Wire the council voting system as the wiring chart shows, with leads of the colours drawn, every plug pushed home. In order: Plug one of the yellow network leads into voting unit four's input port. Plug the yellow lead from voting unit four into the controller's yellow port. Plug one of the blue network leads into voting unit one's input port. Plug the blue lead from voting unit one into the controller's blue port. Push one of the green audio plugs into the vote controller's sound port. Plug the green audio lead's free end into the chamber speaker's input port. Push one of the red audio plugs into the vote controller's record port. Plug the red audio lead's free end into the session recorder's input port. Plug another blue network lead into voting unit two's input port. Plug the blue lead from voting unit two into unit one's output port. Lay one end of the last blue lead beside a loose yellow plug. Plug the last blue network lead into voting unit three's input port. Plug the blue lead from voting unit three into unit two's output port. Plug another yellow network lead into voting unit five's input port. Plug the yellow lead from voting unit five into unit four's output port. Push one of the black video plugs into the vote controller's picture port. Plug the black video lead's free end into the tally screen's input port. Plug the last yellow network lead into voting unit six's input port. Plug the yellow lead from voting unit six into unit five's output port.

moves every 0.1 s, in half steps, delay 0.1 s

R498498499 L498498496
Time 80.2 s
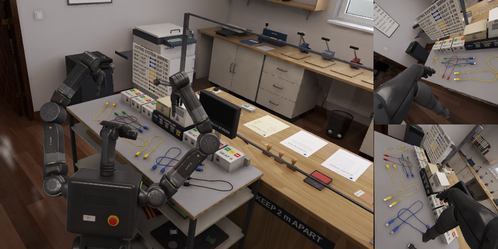C529 R506680607500600500504500600096t515488623i521606624m504606625r487607622l472604602e546691554 L405682650500600500496500400096t515512623i521394624m504394625r487393622l472396602e366687582

Lm500502500
Li498500500m500519499r500511501l500502501
R498498496 L498498499i496500500m500544485r500542494l502524507
Li495500500m501554462r502563467l506554496
Lm502539457r503549448l507560468
Li498500500m502516471r502521458l505536455
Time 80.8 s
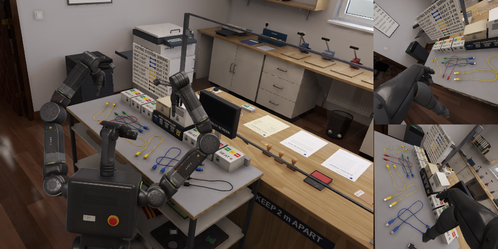C529 R506680607500600500504500600096t515488623i521606624m504606625r487607622l472604602e546691554 L405682650500600500496500400073t515512623i516396624m505453590r489458589l477452596e366687582

Lm501503489l501509466
Lm500501494l500499485
Lm500500495r500500498l501500496
Rm500498500 Lr500500498l501500498
Ri498500500m500481499r500489501l500498501 Lr500500498
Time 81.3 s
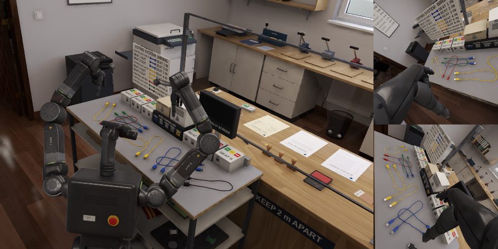C529 R506680607500600500504500600096t515488623i521606624m504606625r487607622l472604602e546691554 L405682650500600500496500400072t515512623i515394624m506456575r490461569l479462561e366687582

Ri496500500m500456485r500458494l502476507 Lr500500498
Ri495500500m502446462r502437467l506446496 Ll500500499
Rm502461457r503451448l507440468 Lr500499499
Ri498500500m502484471l505464455 Lr500499499
Rl501491466
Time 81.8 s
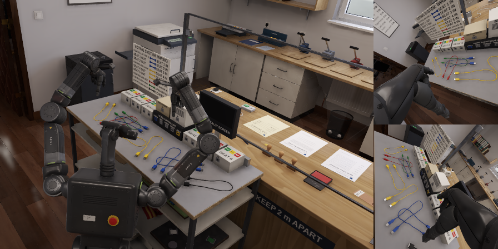C529 R506680607500600500504500600071t515488623i516604624m506544581r490539574l479538576e546691554 L406682650500600500496500400072t515512623i515394624m506456574r490460567l479461560e366687582

Rm500499494l500501485
Rm500500495r500501495
R498498499l500500497 L498500499
hold
R498500499e507494497 Le490494500
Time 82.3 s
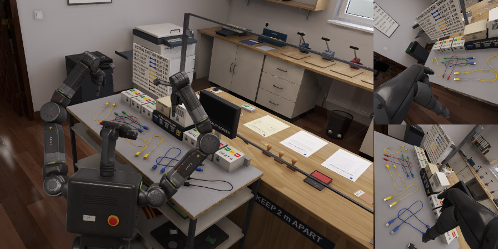C529 R506680608500600500504500600072t515488623i515606624m506544574r490540566l478539560e546691554 L406682650500600500496500400072t515512623i515394624m506456574r490460567l479461560e366687582

Re512490494 L497500498e484488498
Re514486490 L498498496e480484498
R498502499e516486492 Le480486500
Re518482488 Le480480498
Re518480486 L497502500e476478495
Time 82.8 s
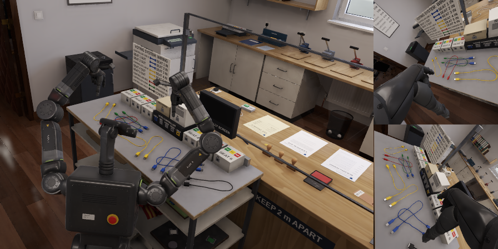C529 R506680608500600500504500600072t515488623i515606624m506544574r490540566l478539559e550688551 L406682650500600500496500400072t515512623i515394624m506456574r490460567l479461560e361682581

Re519476484 L498502499e476476495
Re519474484 Le477474494
Re517472483 Le479472492
Re517474483 Le480474493
Re516472482 Le483472493
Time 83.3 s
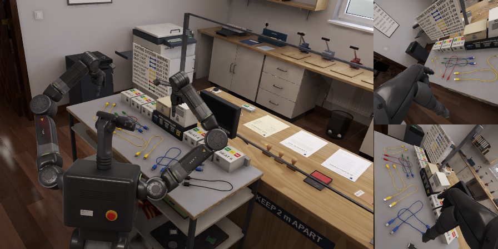C529 R506680608500600500504500600072t515488623i515606624m506544574r490540566l478539559e554681547 L406682650500600500496500400072t515512623i515394624m506456574r490460567l479461560e356675579

Re514472483 Le483472493
Re514472483 Le484470491
R498498496e513472482 Le486472492
Re512472484 L498498496e487474493
Re510472485 Le487474493
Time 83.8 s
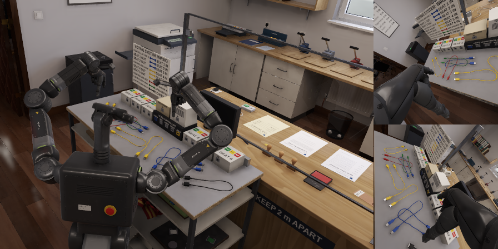C529 R506681607500600500504500600072t515488623i515606624m506544574r490540566l478539559e558674542 L406682650500600500496500400072t515512623i515394624m506456574r490460567l479461560e352668577

R498496499e510472485 Le489472492
Re509474487 L498496499e490474493
Re508478489 Le492478494
R500496497e506482492 Le493482495
Re505486493 Le495486497
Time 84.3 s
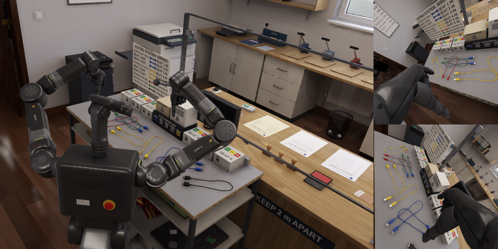C529 R506680608500600500504500600072t515488623i515606624m506544574r490540566l478539559e560668539 L405682650500600500496500400072t515512623i515394624m506456574r490460567l479461560e349662576

R498496496 L500496497
R498496496e502494497 Le498494499
hold
hold
hold
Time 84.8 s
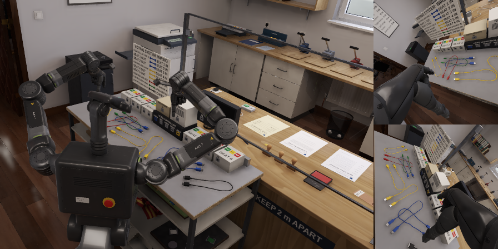C529 R506680607500600500504500600072t515488623i515606624m506544574r490540566l478539559e560666538 L406682650500600500496500400072t515512623i515394624m506456574r490460567l479461560e349660575

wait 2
R497496498
R494498498500500503500
R488500499500498507500
R482502502501498513500
R472504505499498519500
